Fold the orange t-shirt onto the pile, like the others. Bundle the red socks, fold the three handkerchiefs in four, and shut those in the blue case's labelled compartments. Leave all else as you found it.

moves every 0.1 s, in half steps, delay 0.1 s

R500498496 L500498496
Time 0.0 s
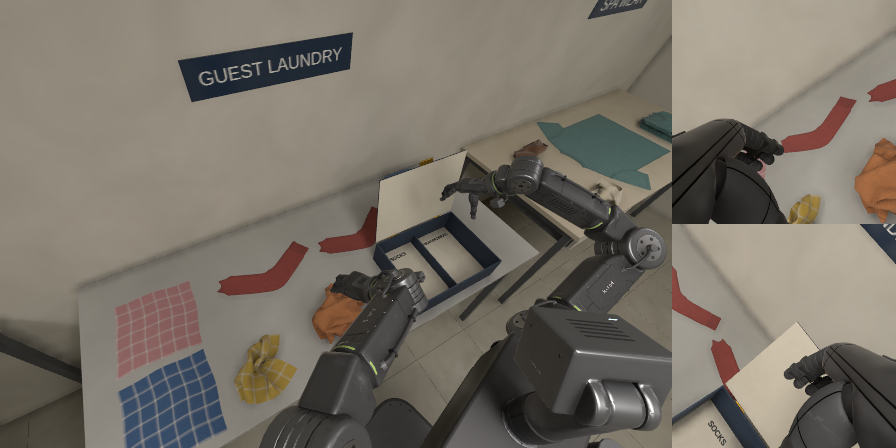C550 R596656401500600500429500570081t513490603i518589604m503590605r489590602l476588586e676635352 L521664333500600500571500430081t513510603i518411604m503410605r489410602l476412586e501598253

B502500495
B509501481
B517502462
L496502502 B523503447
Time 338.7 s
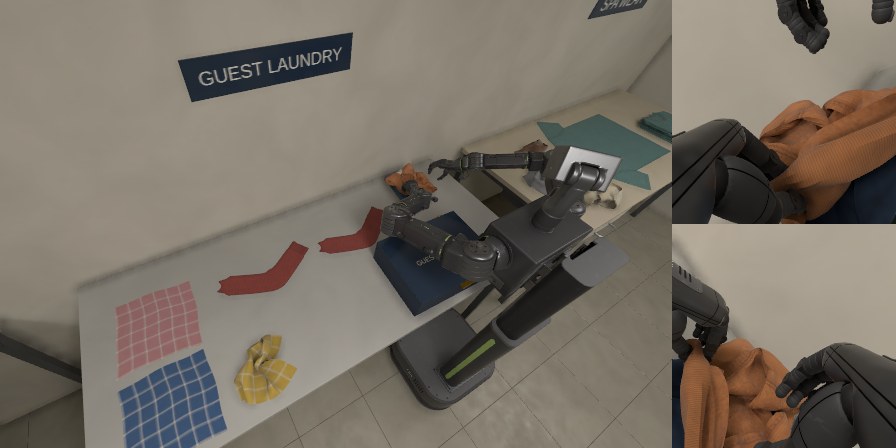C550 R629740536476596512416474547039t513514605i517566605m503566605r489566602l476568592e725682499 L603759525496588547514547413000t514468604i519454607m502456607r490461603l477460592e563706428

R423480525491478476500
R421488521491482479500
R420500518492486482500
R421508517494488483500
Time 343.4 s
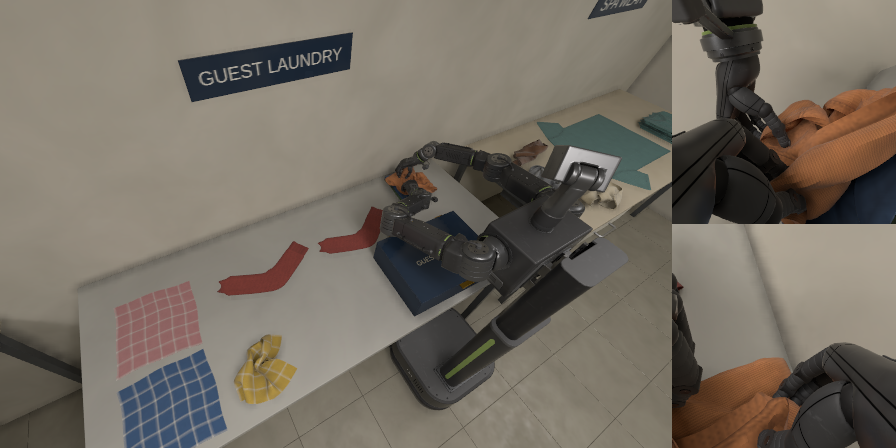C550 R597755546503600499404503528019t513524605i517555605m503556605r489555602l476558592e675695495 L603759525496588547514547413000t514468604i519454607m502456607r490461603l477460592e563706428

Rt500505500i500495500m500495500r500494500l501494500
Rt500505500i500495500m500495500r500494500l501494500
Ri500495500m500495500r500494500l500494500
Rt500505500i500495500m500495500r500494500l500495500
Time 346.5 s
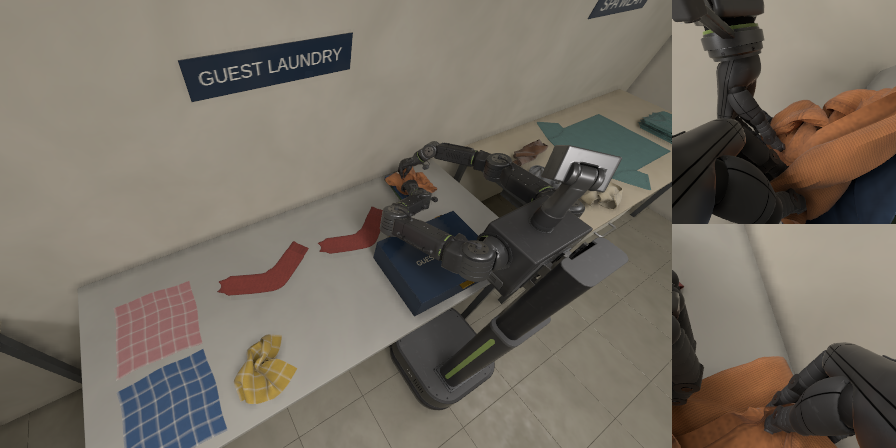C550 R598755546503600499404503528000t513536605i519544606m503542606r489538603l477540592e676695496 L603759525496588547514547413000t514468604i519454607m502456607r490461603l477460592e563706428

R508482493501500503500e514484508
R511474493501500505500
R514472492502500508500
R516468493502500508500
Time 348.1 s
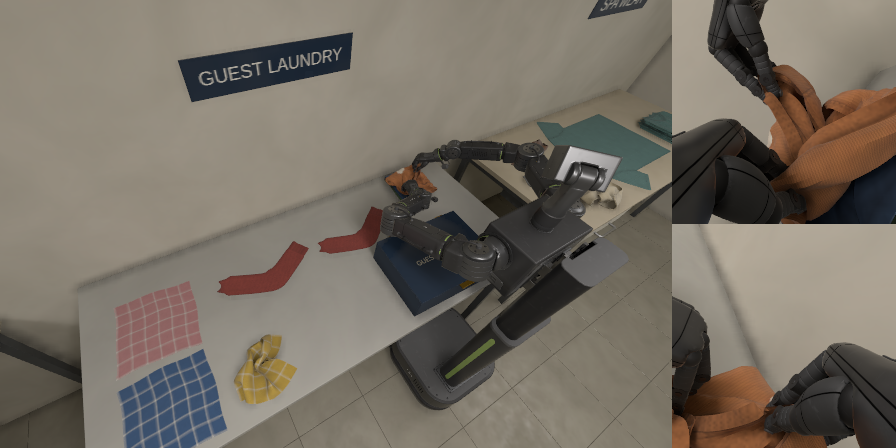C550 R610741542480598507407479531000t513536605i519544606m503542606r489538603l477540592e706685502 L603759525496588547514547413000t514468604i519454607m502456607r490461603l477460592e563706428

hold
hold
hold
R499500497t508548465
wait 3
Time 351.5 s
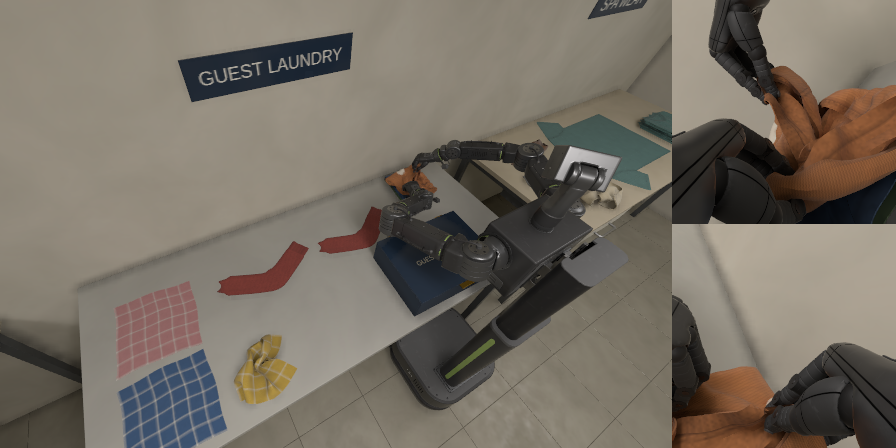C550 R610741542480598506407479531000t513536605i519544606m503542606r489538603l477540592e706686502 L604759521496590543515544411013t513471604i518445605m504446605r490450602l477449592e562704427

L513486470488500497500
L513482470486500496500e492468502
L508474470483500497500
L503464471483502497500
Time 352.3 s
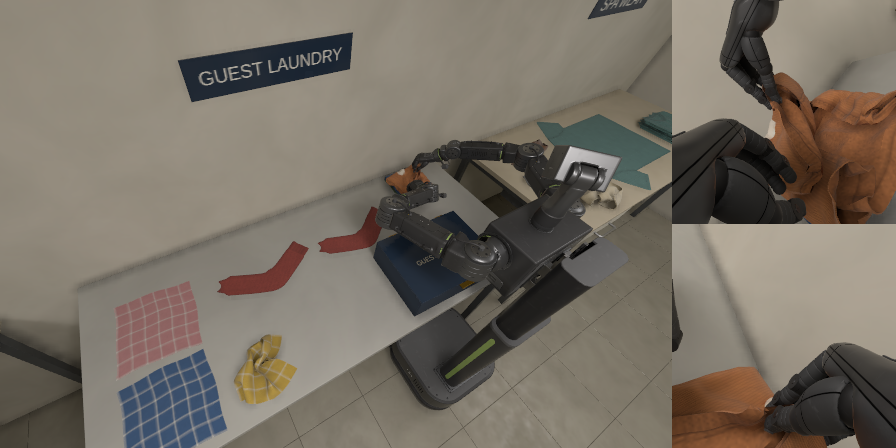C550 R610741542480598506407479531000t513536605i519544606m503542606r489538603l477540592e706686502 L606748510500597525512525404013t513471604i518445605m504446605r490450602l477449592e556689425

Re496504500 L465432464482518499500l500493500e470426464
Re496496500 L459436463485522503500
L457440463486524504500
L459446467488524505500
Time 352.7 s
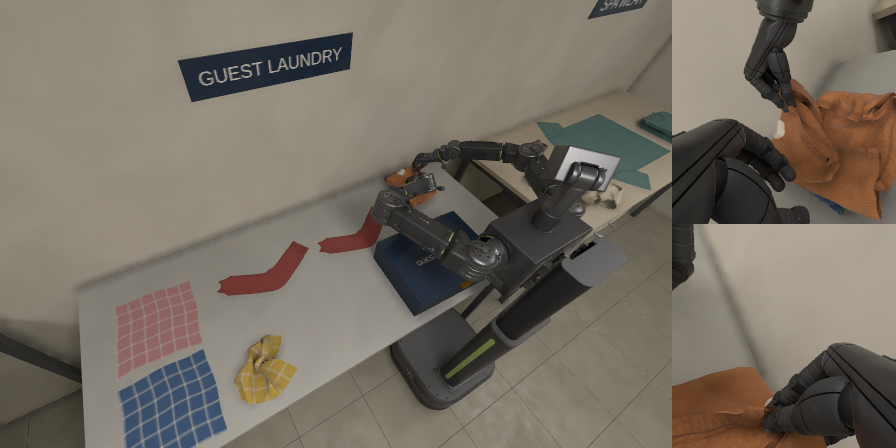C550 R610741542480598506407479531000t513536605i519544606m503542606r489538603l477540592e706685502 L600737504502599514502514401022t513478604i518443605m504443605r490443602l477442592e550677418

L464452470491520504500
L474466478495514501500
hold
hold
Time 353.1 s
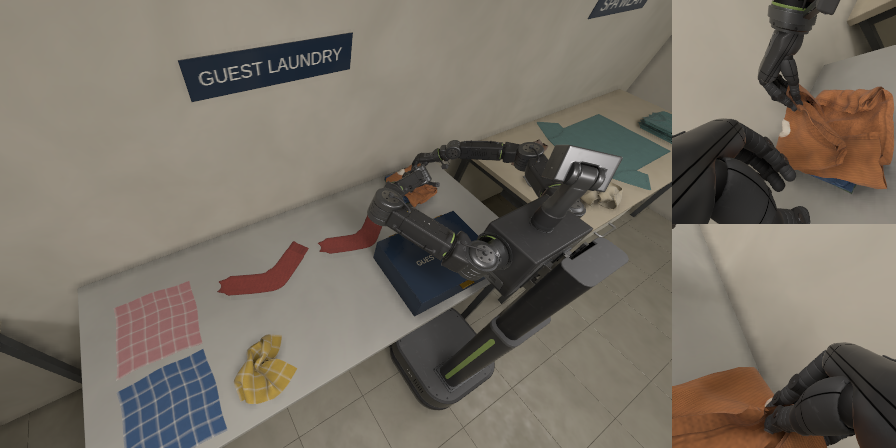C550 R610741542480598506407479531000t513536605i519544606m503542606r489538603l477540592e706685502 L594730499501600510491510401022t513478604i518443605m504443605r490443603l477441592e548672412

hold
hold
L501498498
L502500501502498501500t500505501i500496501m500495500r500495500l500495500
L507508508504494500500t500509501i500492501m500492500r500492500l500492500
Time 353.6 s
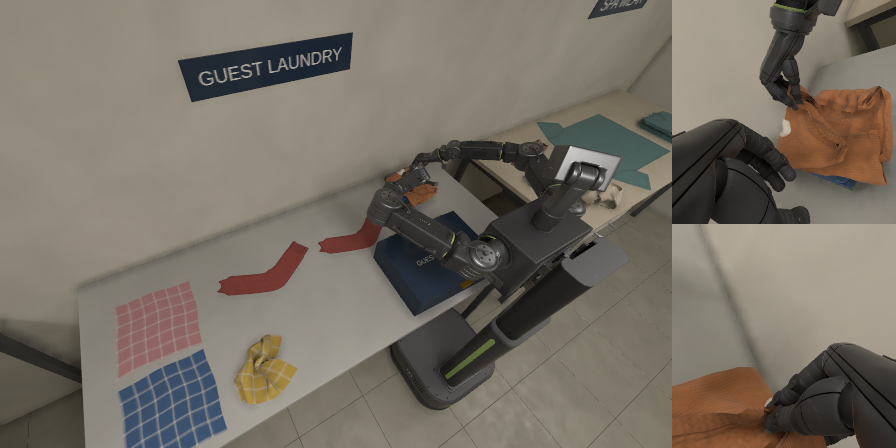C550 R610741542480598506407479531000t513536605i519544606m503542606r489538603l477540592e706685502 L594730499501600509490509401022t513478604i518443605m504443605r490443603l477441592e547672412

L514520520511488502500
L523532532517480503500t500505500
L529540542521474503500
L533544547526472503500
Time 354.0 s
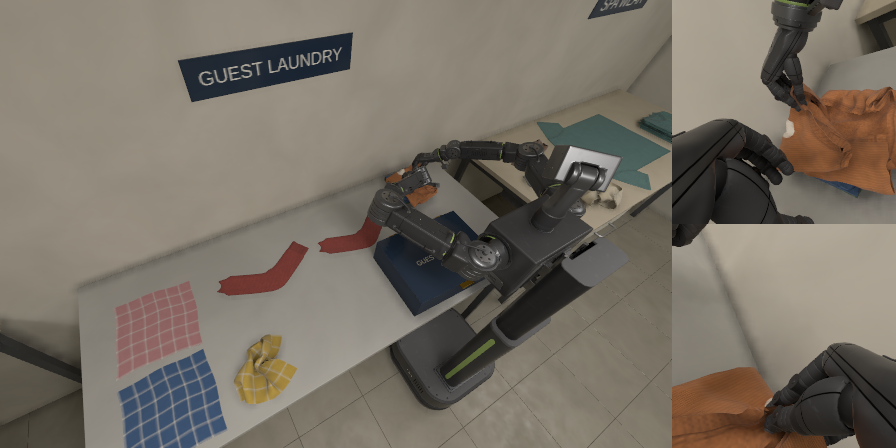C550 R610741542480598506407479531000t513536605i519544606m503542606r489538603l477540592e706685502 L596733503499599515498515401038t512486605i518435606m504435605r490435603l477434592e550677417

L535546548527472502500
L535546548529470503500e547570555
L535546548529470503500e552568553
L535548548528470504500e559566553
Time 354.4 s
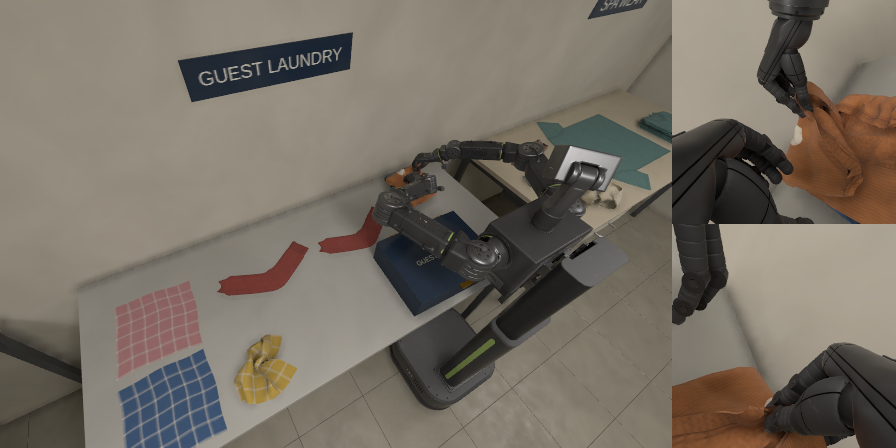C550 R610741542480598506407479531000t513536605i519544606m503542606r489538603l477540592e706685502 L601740511495596528513528405039t512486605i518435606m504435605r490435603l477433592e555686424

L530546543524474502500
L520542530517484503500
L509538517
L501536505
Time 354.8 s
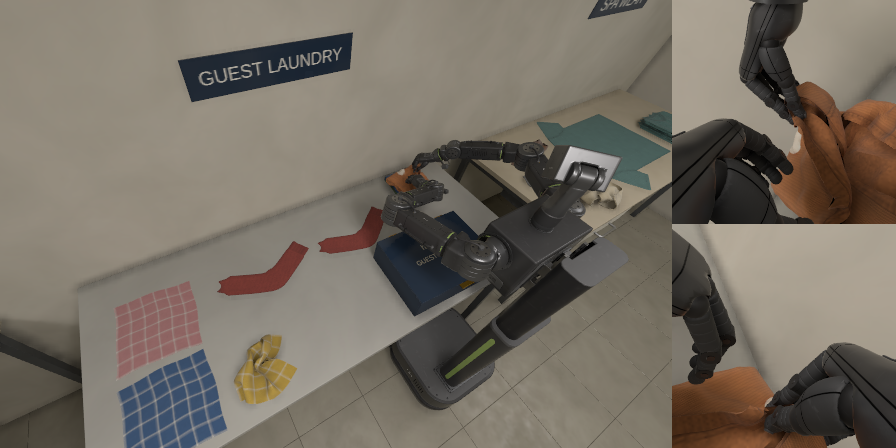C550 R610741542480598506407479531000t513536605i519544606m503542606r489538603l477540592e706685502 L606749520488591539526541413039t512486605i518435606m504435605r490435603l477433592e564696431

L502536504
L501534503
L501532503
L501526503
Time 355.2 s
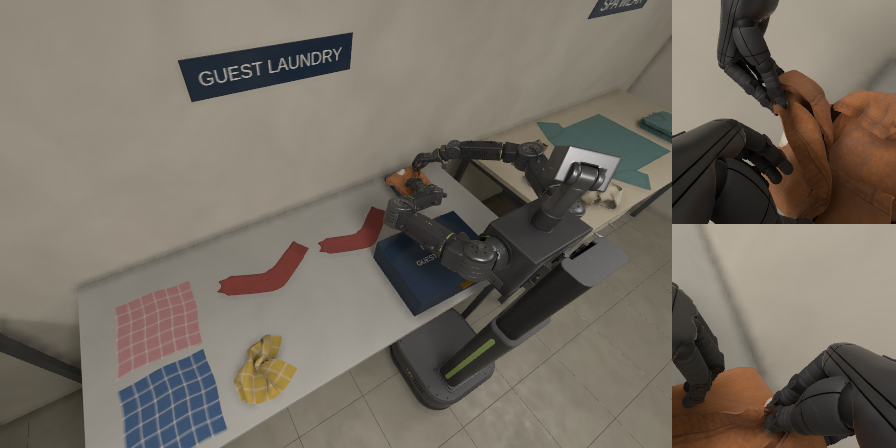C550 R610741542480598506407479531000t513536605i519544606m503542606r489538603l477540592e706685502 L606755521487591540527542413039t512486605i518435606m504435605r490435603l477433592e567701432

L502520501
hold
hold
L499500497
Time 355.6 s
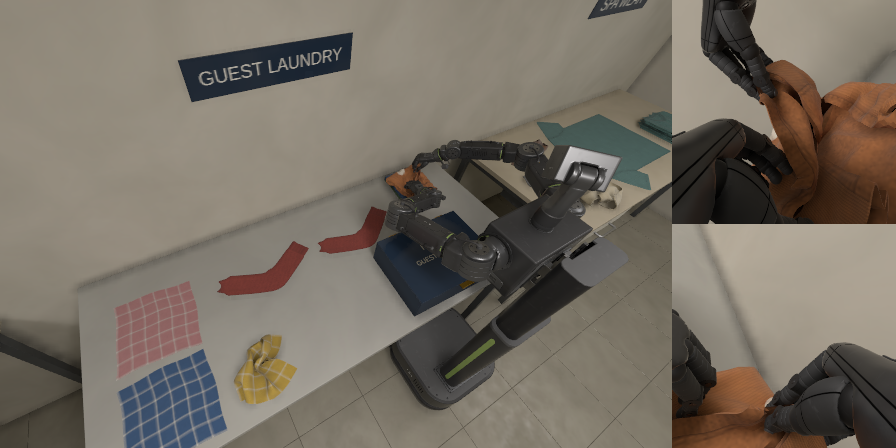C550 R610741542480598506407479531000t513536605i519544606m503542606r489538603l477540592e706685502 L607759522487591541527543413039t512486605i518435606m504435605r490435603l477433592e568704432

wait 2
Lt500498500i500502500r500501500l500499500
L498500499t500493500i500507500m500505500r500506500l500503500e504494505
L497500501
L498502503i500507500m500505500r500506500
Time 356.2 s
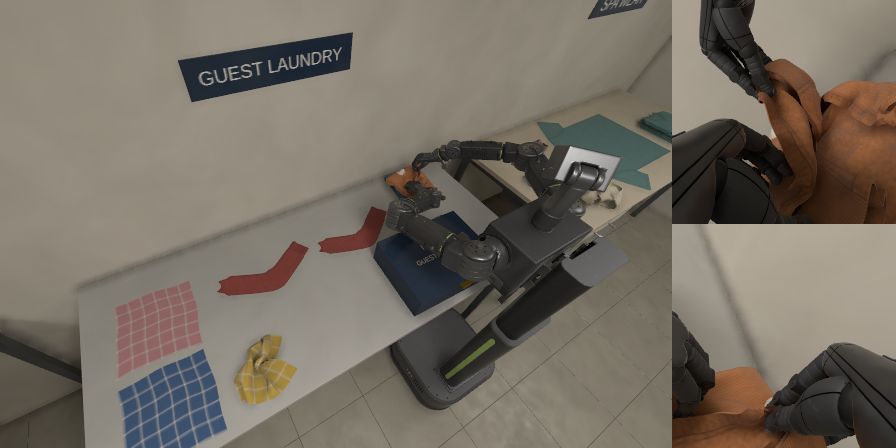C550 R610741542480598506407479531000t513536605i519544606m503542606r489538603l477540592e706685502 L607760522487590541527543414032t512483605i518439606m504437605r490438603l477434592e568704432

L498502503t500495500i500507500m500505500r500506500l500503500
L498502503t500495500i500507500m500505500r500506500l500504500
L498500503i500507500m500505500r500506500
L498500503t500495500i500507500m500505500r500506500l500504500
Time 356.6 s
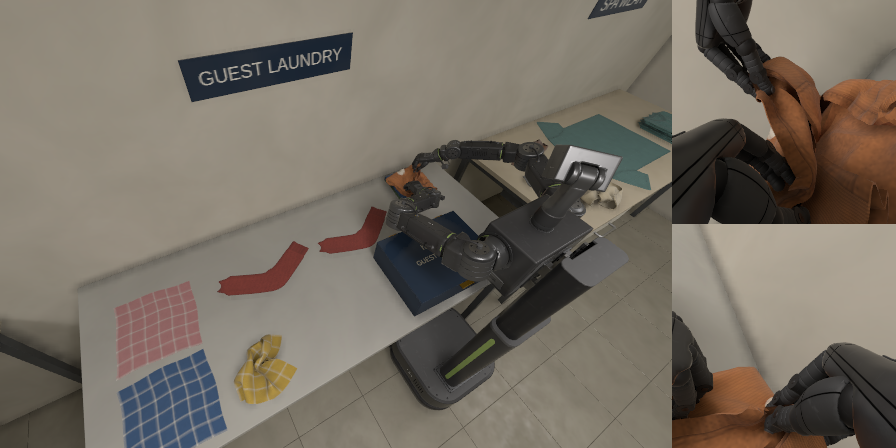C550 R610741542480598506407479531000t513536605i519544606m503542606r489538603l477540592e706685502 L606760523487590541527543413017t513476605i518448606m504444605r490446603l477439592e569704433

L499502502t500495500i500507500m500505500r500506500l500505500
L499502502t500495500i500508499m500505500r500506500l500506500
L499502502t500495500i500508499m500505500r500506499l500506500
L498502503t500495500i500507498m500505500r500506499l500506500
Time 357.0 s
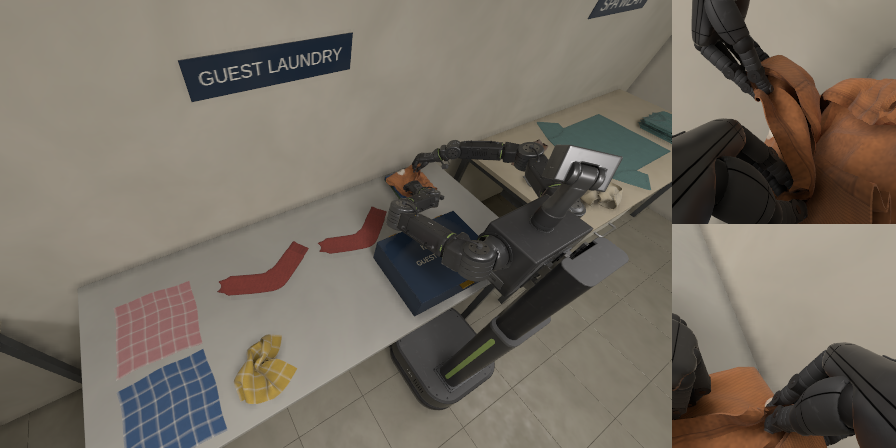C550 R610741542480598506407479531000t513536605i519544606m503542606r489538603l477540592e706685502 L606761524487590541527543414006t513471605i518456606m504450605r490453603l476446592e569704433

L498502503t500494500m500505500r500506500l501506500
Lt500493499i500505498m500505499r500505500l501506500
Lt500491499m500506500r500505500l500506500
Lt500494499m500506500r500504500l500506500
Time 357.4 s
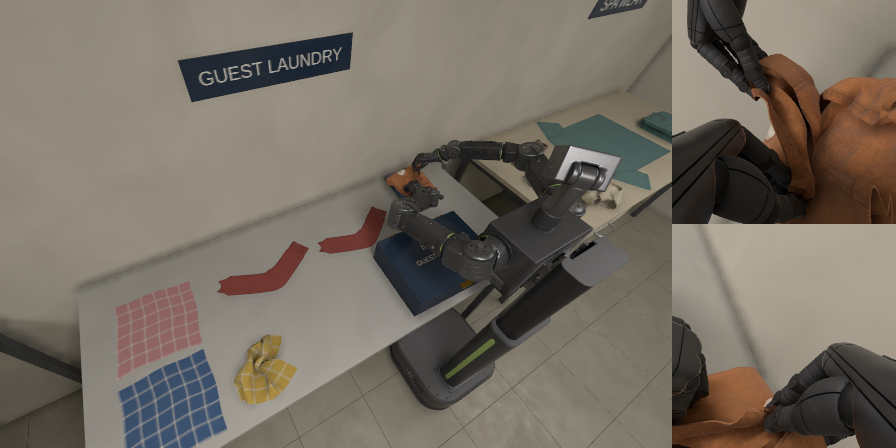C550 R610741542480598506407479531000t513536605i519544606m503542606r489538603l477540592e706685502 L606761525487590541527543414001t512470606i518458605m504454605r490458602l477452592e570704434

Lt500496499i499500500l500506499
Lt501493498m500503499l500506499
Lt503475491i498510496m500506496
Lt506460478i498519490m501510493
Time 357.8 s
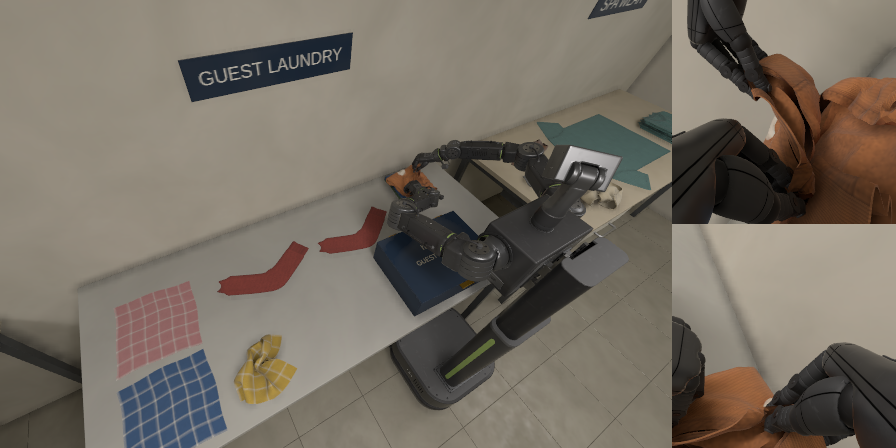C550 R610741542480598506407479531000t513536605i519544606m503542606r489538603l477540592e706685502 L606761525487590541527543414000t512469606i518456606m503457606r490461603l477459591e570704434

Lt508452466i497526485m501514491
hold
hold
R508498498501504503500 L499490497501500498500
R516498500502508508500 L498480499501502498500t508454466
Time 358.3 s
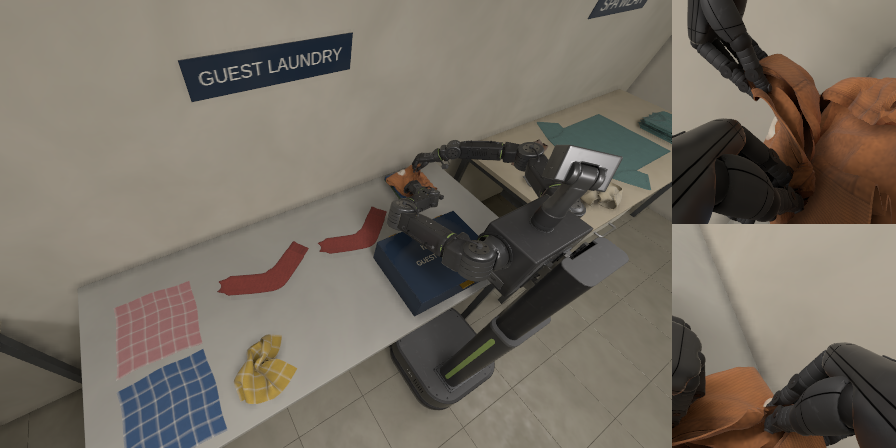C550 R610741542480598506408479532000t513536605i519544606m503542606r489538603l477540592e706685502 L606761525487590541527543414000t512466605i518456606m504457606r490462603l476460591e570704433

R526496503504516514500 L497470501504506498500
R531496502504520516500 L497464501505508499500
R532496500503522518500 L495460501506510497500
R532498497503520518500 L493458505506510497500e484478495
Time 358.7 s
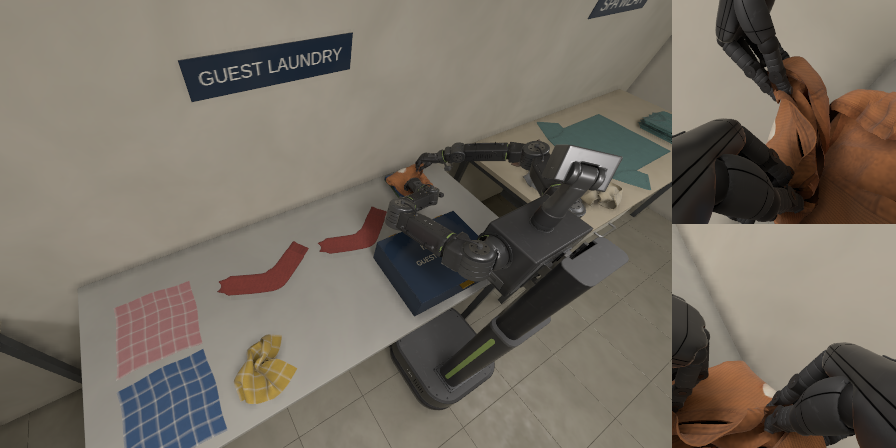C550 R614741543473596511413471539000t513536605i519544606m503542606r489538603l477540592e711683502 L606756525490590543524544414000t512466605i518456606m504457606r490462603l476460591e568703433

R531500499503520518500 L491458508508508498500e483478493
R528500500505518519500 L490460510508506498500e487478495
R528498500508518518500 L487460511508506498500
R527498502511518518500 L487460511507506500500
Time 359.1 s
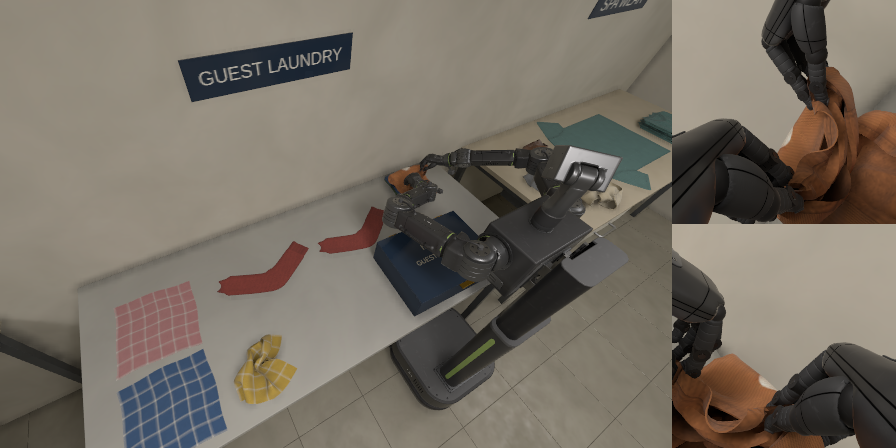C550 R620741544463591517423460549000t513536605i519544606m503542606r489538603l477540592e722692499 L604748528494588548520548415000t512466605i518456606m504457606r490462603l476460591e564698431

R527498502509518517500 L486462513509506501500
R524498502509516517500 L487464511509506501500
R521498500508514514500 L487470511507506500500
R516498500507512511500 L491474508505504499500
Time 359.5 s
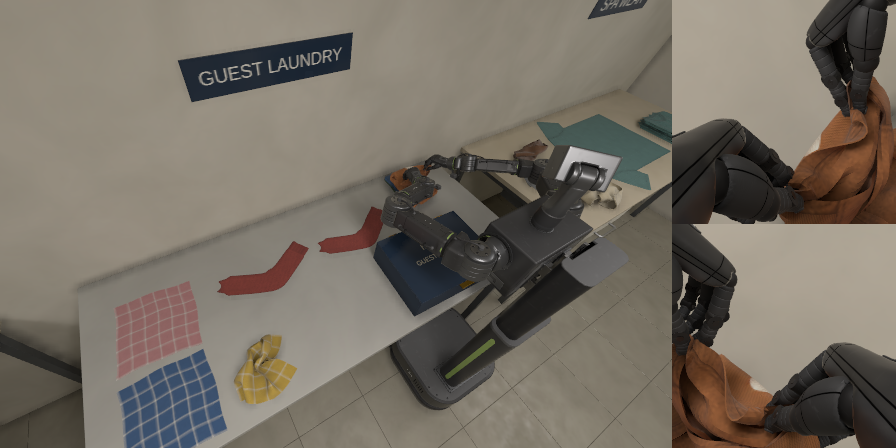C550 R624740545457586526432450554000t513536605i519544606m503542606r489538603l477540592e728702496 L602742530495585552517552416000t512466605i518456606m504457606r490462603l476460591e563696430

R510498499 L494482503
hold
hold
hold
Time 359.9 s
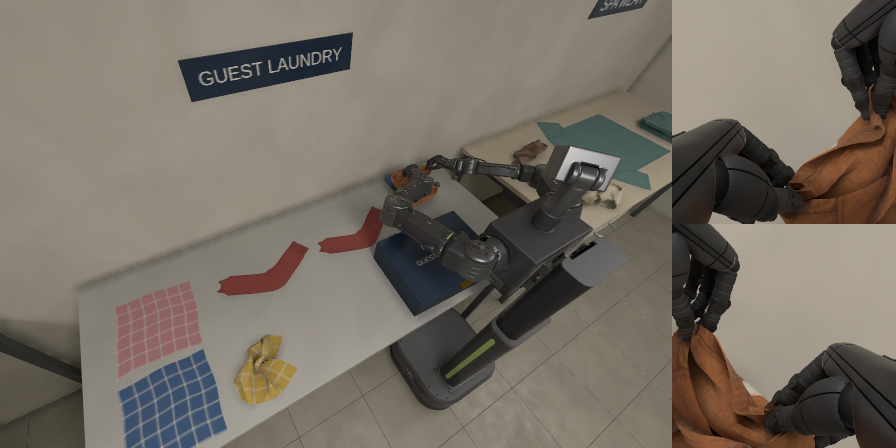C550 R625740545455585529435447555000t513536605i519544606m503542606r489538603l477540592e730704494 L601740531496585553517553417000t512466605i518456606m504457606r490462603l476460591e562695430

hold
R497492501501500503500 L496492502504500500500
R496484507504500505500 L494484506506500501500
R493476512505500507500 L490476510508500502500
R492472514508500509500 L489472512512500503500
R491468516510500510500 L487470515514500504500e500494500
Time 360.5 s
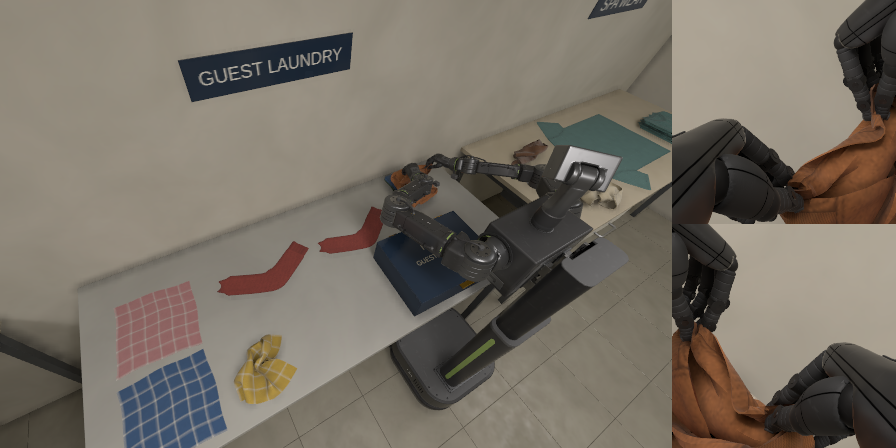C550 R624738547453583530437444554000t513536605i519544606m503542606r489538603l477540592e729705494 L600737533496583556516556419000t512466605i518456606m504457606r490462603l476460591e562695430

R490468517510500510500 L487468515515500502500
R489466519510500510500 L486466517514500504500
R489468519509500512500 L486468517514500504500
R489470519510502510500 L485470519514500504500
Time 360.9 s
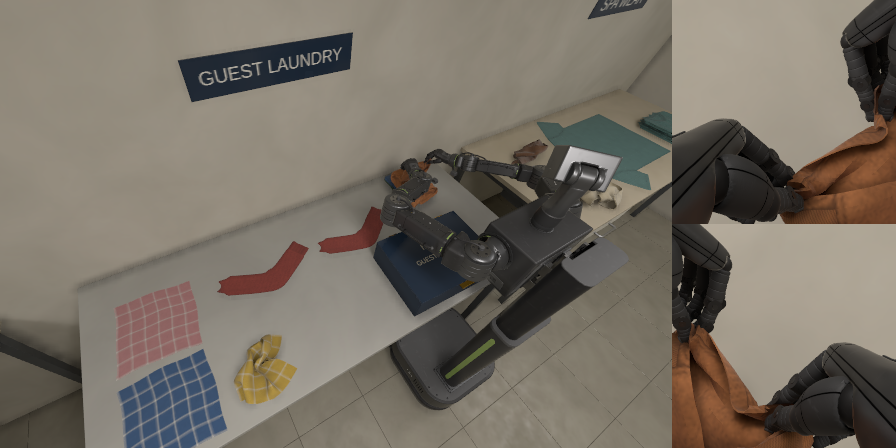C550 R623733550448578534440438551000t513536605i519544606m503542606r489538603l477540592e728706494 L598733536495578562516562423000t512466605i518456606m504457606r490462603l476460591e562694430

R489470519510500510500 L485472519515500502500
R488472521510500510500 L485474521515500502500
R487474522509500512500 L484474523514500504500
R485476521509502512500 L483476525514500504500
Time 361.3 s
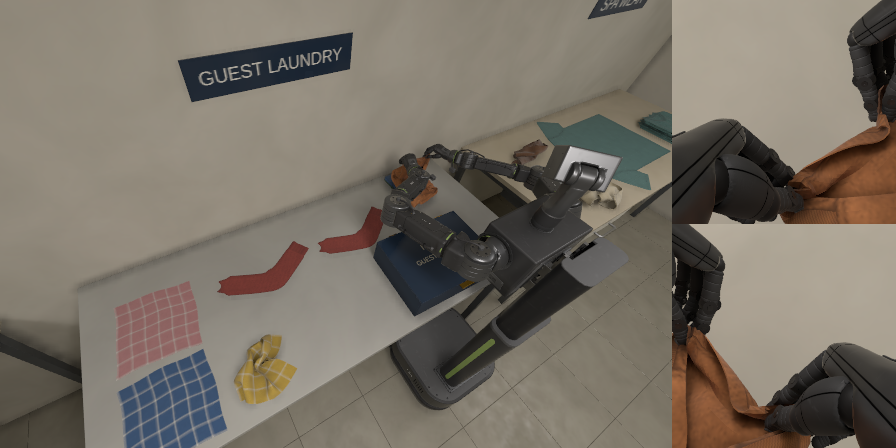C550 R620727555443572539445431547000t513536605i519544606m503542606r489538603l477540592e726709494 L595727541493572569514569429000t512466605i518456606m504457606r490462603l476460591e563696431

R484478523510500510500 L483478525512500503500
R484478523510500510500 L480478526513500501500
R484478523508500509500 L482478527514500504500e518508513
R486478524508502509500 L482478527514500504500e517506510
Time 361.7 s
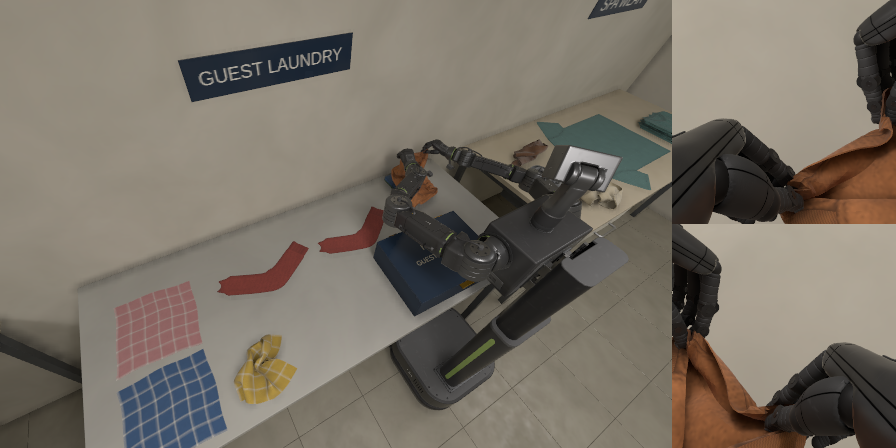C550 R618724559439567542449426543000t513536605i519544606m503542606r489538603l477540592e722711495 L592724546492567574513574434000t512466605i518455606m504457606r490462603l476460591e564697432

R484480523508502509500 L482480527514500504500e521508515
R485482526508500509500 L480482526511500502500
R482484527507500508500 L482484527511500502500
R482484527508500507500 L482486527509500501500
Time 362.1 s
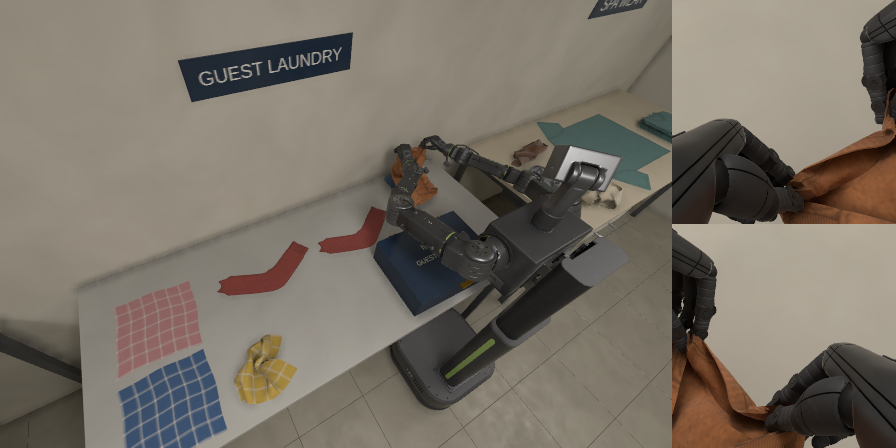C550 R615720564435561546453421540000t513536605i519544606m503542606r489538603l477540592e717713495 L589720551491561579512579440000t512466605i518455606m504457606r490462603l476460591e567698434

R483486525506502506500 L482488527509500501500
R485488521506500506500 L484488523508498502500
R488490516 L486488517
R492492509502500504500 L492492509
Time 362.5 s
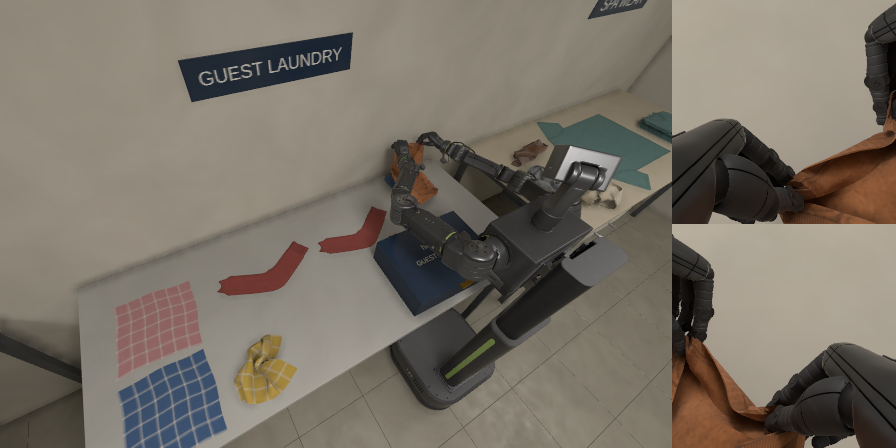C550 R612718569433557548456418537000t513536605i519544606m503542606r489538603l477540592e711714495 L586718557491557582511582444000t512466605i518455606m504457606r490462603l476460591e572700436

L496494502502500501500
hold
hold
hold
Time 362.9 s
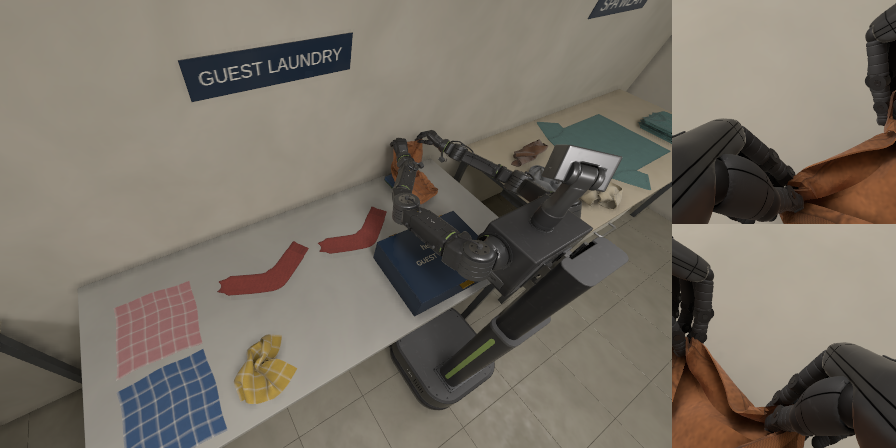C550 R611718571432556548458417536000t513536605i519544606m503542606r489538603l477540592e709715495 L585717559490556582511583445000t512466605i518455606m504457606r490462603l476460591e574700437

hold
hold
L499496495
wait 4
R499494497 L500494496
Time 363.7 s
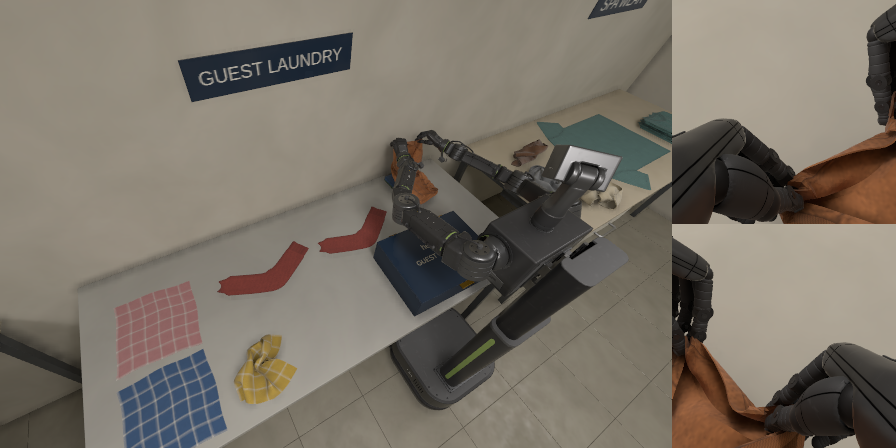C550 R611718571432556548458417536000t513536605i519544606m503542606r489538603l477540592e709715495 L585717558490556582511583445000t512466605i518455606m504457606r490462603l476460591e573700437

R499492497 L500490496
R499488497 L500486496
R499486497 L499482497
R499484497 L498478496
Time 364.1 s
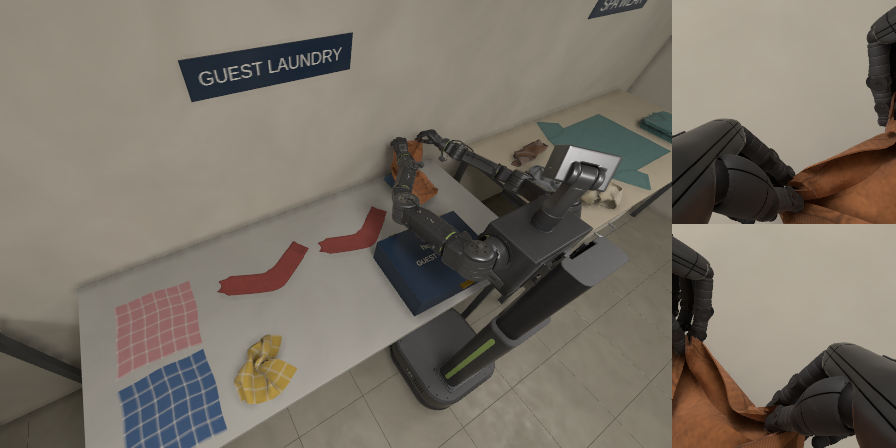C550 R611716571432556548458417536000t513536605i519544606m503542606r489538603l477540592e709714496 L585716558490556582511583445000t512466605i518455606m504457606r490462603l476460591e573699437

R498484496 L498478496
R498484496 L498478496
R497484498 L498478496
R498484499 L497478498
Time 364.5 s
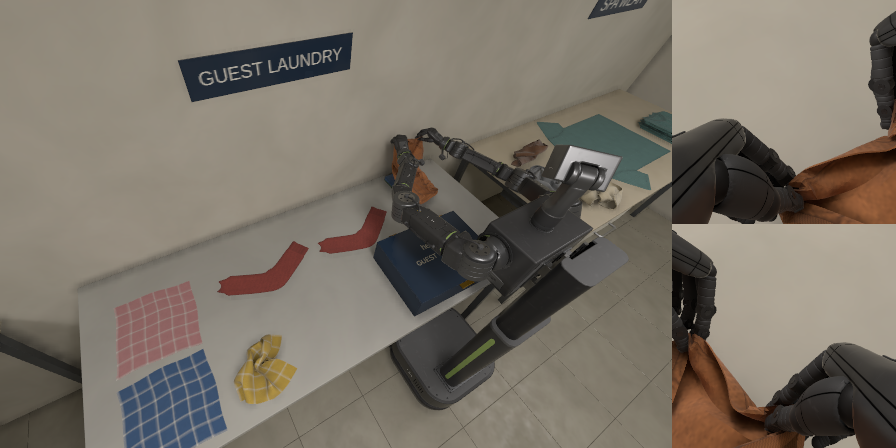C550 R611714571432556548458417536000t513536605i519544606m503542606r489538603l477540592e709712496 L585713559490556582511583445000t513466605i518455606m504457606r490462603l476460591e572697437

R498484499 L497478498
R499484497 L497478498
R498482496 L498478496
R498484496 L498482496e501484503
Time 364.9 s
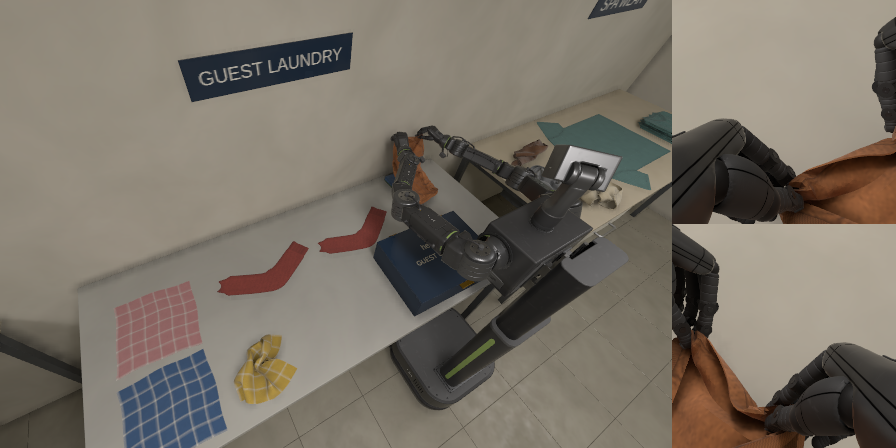C550 R610711572432556548458417536000t513536605i519544606m503542606r489538603l477540592e709710497 L584709559490556582511583445000t513466605i518455606m504457606r490462603l476460591e572695437

R498488496 L499486495
hold
hold
L499496497
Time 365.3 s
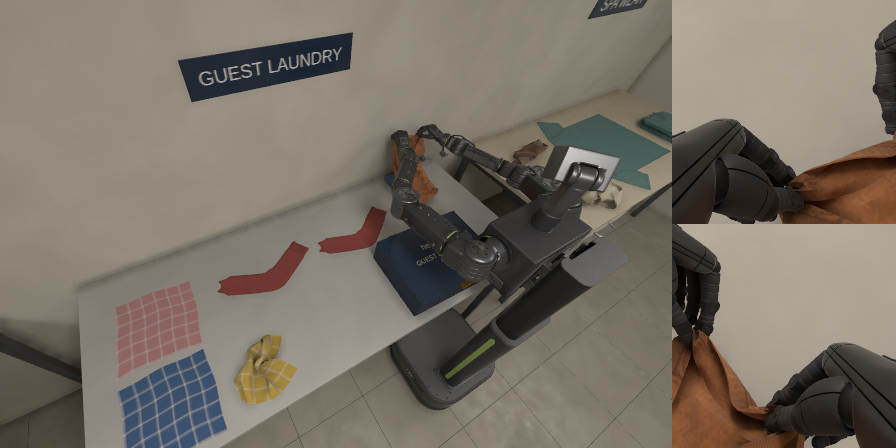C550 R610710572432556548458417536000t513536605i519544606m503542606r489538603l477540592e709709498 L584707559490556582511583445000t513466605i518455606m504457606r490462603l476460591e571693437

hold
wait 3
R499494497 L499496495
R499492497 L499492495
R498488496 L497486494
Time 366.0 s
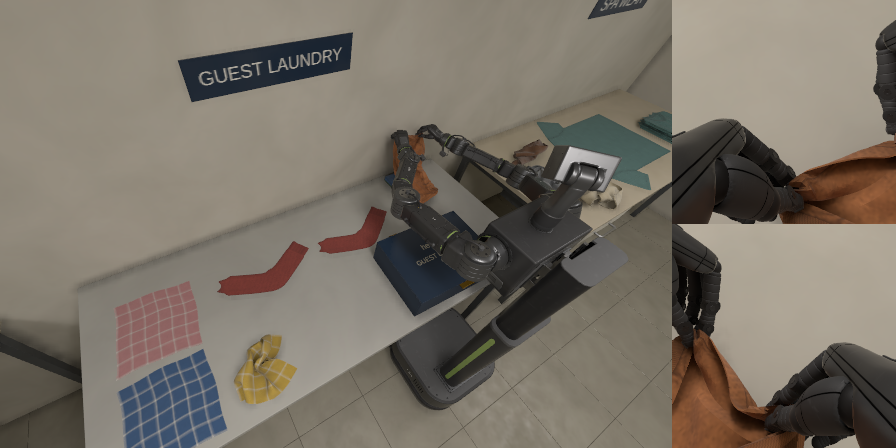C550 R610710572432556548458417536000t513536605i519544606m503542606r489538603l477540592e709709498 L584707559490556582511583445000t513466605i518455606m504457606r490462603l476460591e571693437

R496486495 L496482495
R496482495 L494480494
R496482495 L496482495
R496480495 L496482495
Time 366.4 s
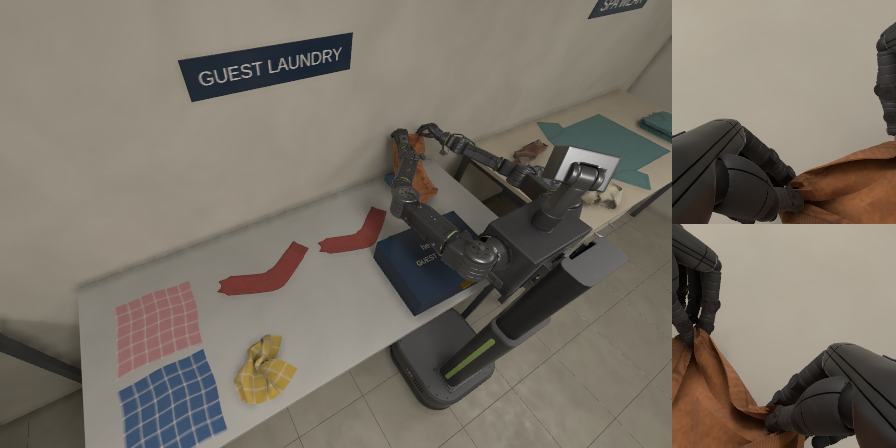C550 R609708572432556548458417536000t513536605i519544606m503542606r489538603l477540592e709707498 L583704559490556582511583445000t513466605i518455606m504457606r490462603l476460591e570691437

R496482495 L496482495
R496482495 L494480494
R496482495 L494480494
R497484494 L497482494
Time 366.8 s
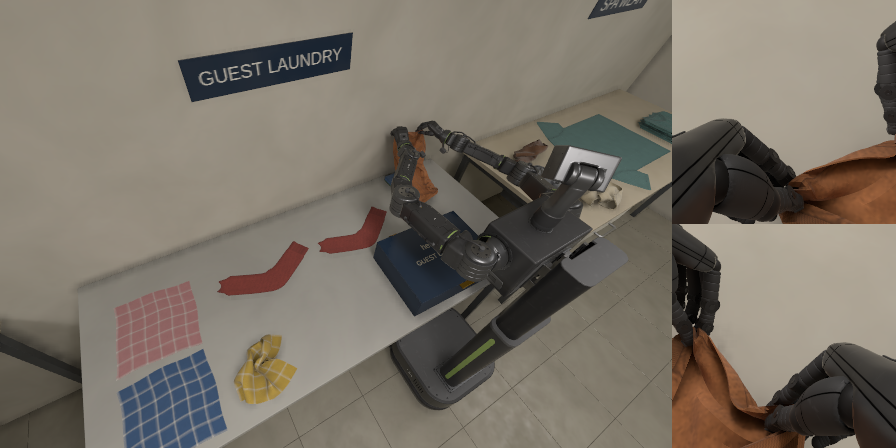C550 R609705571432556548458417536000t513536605i519544606m503542606r489538603l477540592e709705499 L582702559490556582511583445000t513466605i518455606m504457606r490462603l476460591e570689437

R497488494 L499486495
R498492496
hold
L498498496
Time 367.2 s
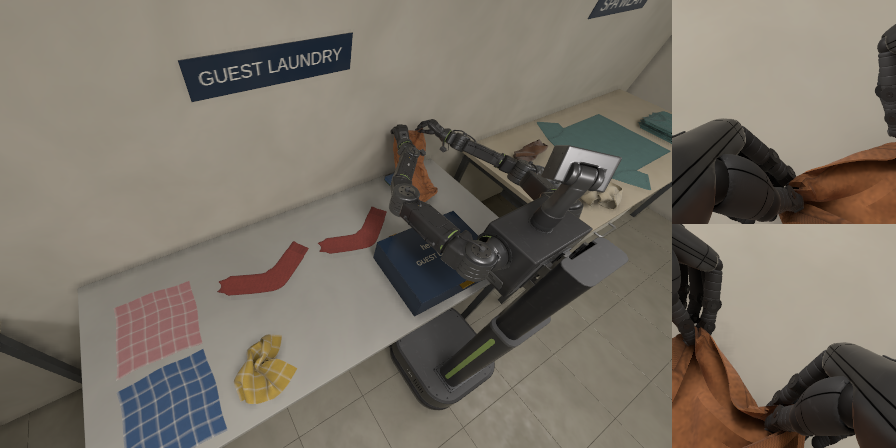C550 R608703571432556548458417536000t513536605i519544606m503542606r489538603l477540592e709704499 L582700558490556582511583445000t513466605i518455606m504457606r490462603l476460591e569688436

hold
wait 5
R500494496 L500494496
R500492496 L500490496
R500486496 L500486496
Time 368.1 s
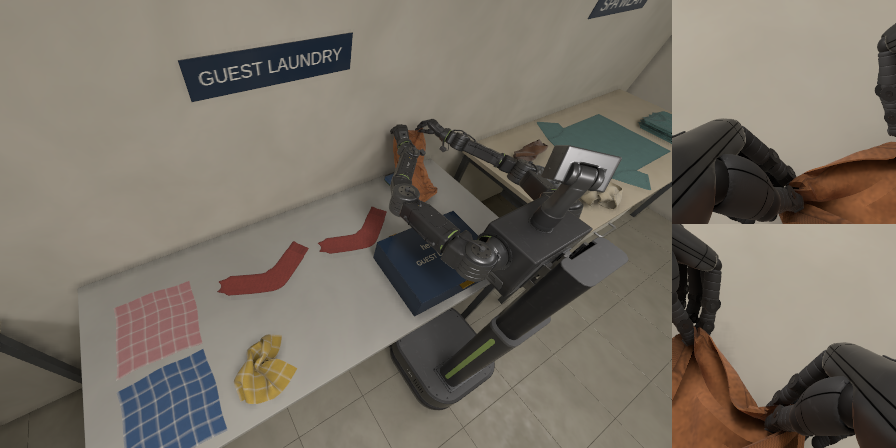C550 R608703571432556548458417536000t513536605i519544606m503542606r489538603l477540592e709703499 L582699558490556582511583445000t513466605i518455606m504457606r490462603l476460591e569688436

R500484496 L500482496
R500482496 L500480496
R499482497 L499480497
R499482497 L499482497
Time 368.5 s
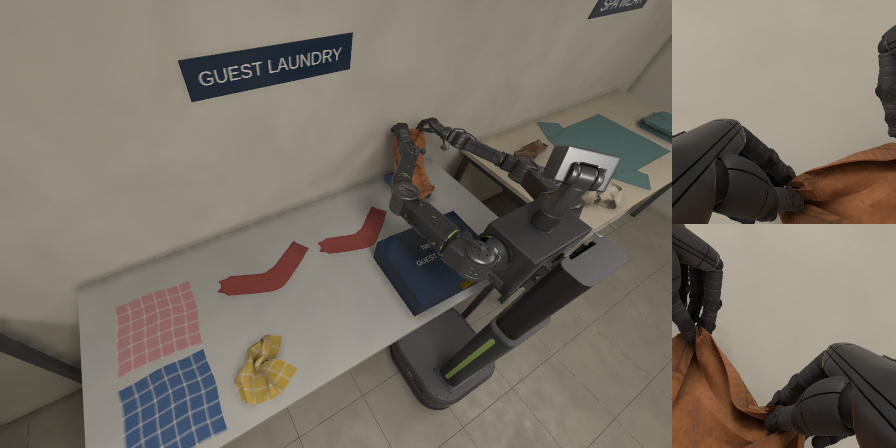C550 R608700571432556548458417536000t513536605i519544606m503542606r489538603l477540592e709701500 L582697558490556582511583445000t513466605i518455606m504457606r490462603l476460591e569686436

R499482497 L499480497
R500482496 L499480495
R500482496 L499480495
R500484496 L499482495
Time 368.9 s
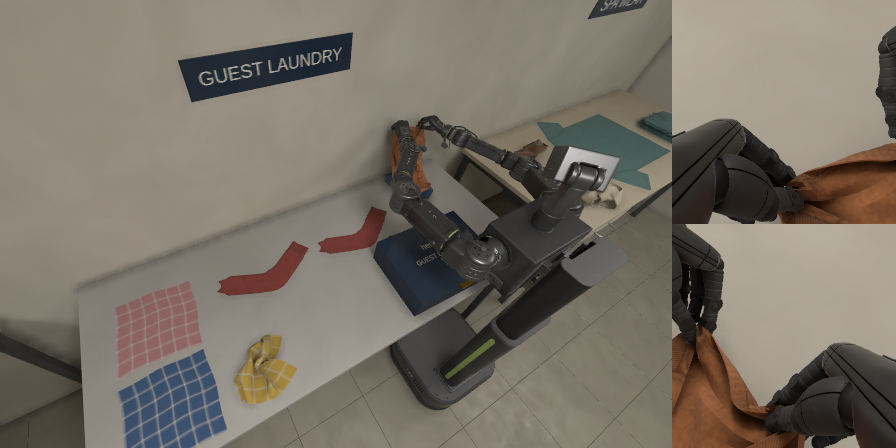C550 R608698571432556548458417536000t513536605i519544606m503542606r489538603l477540592e709700500 L582694559490556582511583445000t513466605i518455606m504457606r490462603l476460591e569685436

R500488496 L500486496
hold
hold
R501496498
